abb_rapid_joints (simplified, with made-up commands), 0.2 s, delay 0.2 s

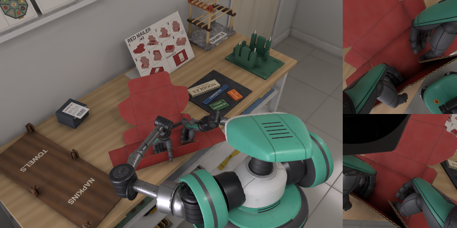R joints 49 27 -55 98 42 -67 60, 512 18 27, -18 41 -89, 98 9 -16, 13, tips 22 33 124, 21 61 125, 4 61 125, -12 61 121, -28 64 109. L joints 75 40 -81 95 70 -84 54, 468 126 26, -53 0 -85, -85 1 53, 33, tips 15 -20 124, 21 -68 125, 4 -68 124, -12 -66 122, -28 -68 110. Torso joints 270. Base. Camera -444 531 1330, 64 -29 -71, -42 -91 0
T_ROB_R: MoveAbsJ [48.6,27.2,-55.4,98.2,41.8,-67.0,59.9], v10, fine, tool0;
T_ROB_R: g_MoveTo 12.6;
T_ROB_R: Set_thumb [22.4,33.4,124.4];
T_ROB_R: Set_index [20.5,60.8,125.3];
T_ROB_R: Set_middle [4.3,61.3,125.2];
T_ROB_R: Set_ring [-12.1,61.3,121.3];
T_ROB_R: Set_little [-27.7,64.3,109.2];
T_ROB_L: MoveAbsJ [75.3,40.4,-80.9,95.0,70.3,-83.9,53.5], v10, fine, tool0;
T_ROB_L: g_MoveTo 33.2;
T_ROB_L: Set_thumb [15.0,-19.6,124.3];
T_ROB_L: Set_index [21.2,-67.6,124.5];
T_ROB_L: Set_middle [3.9,-68.0,124.3];
T_ROB_L: Set_ring [-12.3,-65.6,121.5];
T_ROB_L: Set_little [-27.8,-67.7,109.6];
Set_torso [269.9];
Set_base [0.0,0.0,0.0];

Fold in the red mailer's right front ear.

T_ROB_R: MoveAbsJ [44.6,32.8,-54.2,104.2,34.3,-61.6,62.5], v150, fine, tool0;
T_ROB_R: g_MoveTo 14.6;
T_ROB_R: Set_thumb [20.2,31.6,124.5];
T_ROB_R: Set_index [20.8,61.6,125.1];
T_ROB_R: Set_middle [4.3,61.6,125.3];
T_ROB_R: Set_ring [-13.1,62.3,121.4];
T_ROB_R: Set_little [-27.8,64.2,109.2];
T_ROB_L: MoveAbsJ [75.0,40.1,-81.1,94.2,70.7,-84.0,53.0], v20, fine, tool0;
T_ROB_L: Set_thumb [14.9,-21.8,124.3];
T_ROB_L: Set_index [21.5,-69.6,124.9];
T_ROB_L: Set_middle [3.8,-70.4,125.3];
T_ROB_L: Set_ring [-12.3,-64.6,121.3];
T_ROB_L: Set_little [-27.8,-67.0,109.5];
Set_base [0.0,-0.1,0.0];
